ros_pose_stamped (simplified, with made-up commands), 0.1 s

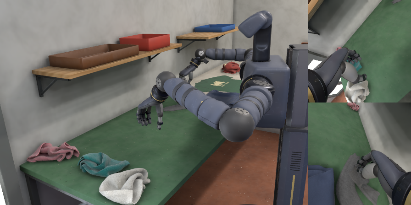R 447 -444 139, 1 0 -100, 82 57 1, 0, tips 17 49 120, 23 59 126, 5 55 125, -12 49 122, -28 51 110. L 459 288 193, 0 0 -100, -82 58 0, 52, tips 15 -13 124, 21 -80 125, 4 -80 125, -13 -81 122, -27 -83 109. Base. Camera 149 1322 647, 27 -91 -32, -96 -26 -5
right_pose: {position: {x: 0.4469, y: -0.4439, z: 0.1393}, orientation: {x: 0.462, y: 0.887, z: 0.005, w: 0.005}}
right_gripper: {position: 0.0000}
right_thumb: {thumb_x: 0.0169, thumb_y: 0.0487, thumb_z: 0.1204}
right_index: {index_x: 0.0230, index_y: 0.0588, index_z: 0.1264}
right_middle: {middle_x: 0.0047, middle_y: 0.0546, middle_z: 0.1248}
right_ring: {ring_x: -0.0124, ring_y: 0.0490, ring_z: 0.1217}
right_little: {little_x: -0.0276, little_y: 0.0509, little_z: 0.1096}
left_pose: {position: {x: 0.4591, y: 0.2883, z: 0.1930}, orientation: {x: -0.459, y: 0.888, z: -0.001, w: 0.001}}
left_gripper: {position: 0.0516}
left_thumb: {thumb_x: 0.0147, thumb_y: -0.0133, thumb_z: 0.1240}
left_index: {index_x: 0.0214, index_y: -0.0799, index_z: 0.1250}
left_middle: {middle_x: 0.0038, middle_y: -0.0800, middle_z: 0.1250}
left_ring: {ring_x: -0.0126, ring_y: -0.0810, ring_z: 0.1216}
left_little: {little_x: -0.0271, little_y: -0.0831, little_z: 0.1092}
base: {forward: 0.0000, left: 0.0000, turn_left: 0.000}

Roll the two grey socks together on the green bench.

right_pose: {position: {x: 0.4628, y: -0.4336, z: 0.1106}, orientation: {x: 0.463, y: 0.887, z: 0.005, w: 0.004}}
right_thumb: {thumb_x: 0.0214, thumb_y: 0.0794, thumb_z: 0.0998}
right_index: {index_x: 0.0190, index_y: 0.0312, index_z: 0.1131}
right_middle: {middle_x: 0.0048, middle_y: 0.0432, middle_z: 0.1189}
right_ring: {ring_x: -0.0124, ring_y: 0.0495, ring_z: 0.1217}
right_little: {little_x: -0.0275, little_y: 0.0509, little_z: 0.1096}
left_pose: {position: {x: 0.4593, y: 0.2884, z: 0.1928}, orientation: {x: -0.460, y: 0.888, z: -0.002, w: 0.000}}
left_gripper: {position: 0.0519}
left_thumb: {thumb_x: 0.0148, thumb_y: -0.0135, thumb_z: 0.1240}
left_index: {index_x: 0.0213, index_y: -0.0796, index_z: 0.1250}
left_middle: {middle_x: 0.0039, middle_y: -0.0792, middle_z: 0.1250}
left_ring: {ring_x: -0.0126, ring_y: -0.0811, ring_z: 0.1216}
left_little: {little_x: -0.0270, little_y: -0.0831, little_z: 0.1092}
base: {forward: 0.0000, left: 0.0000, turn_left: -0.001}
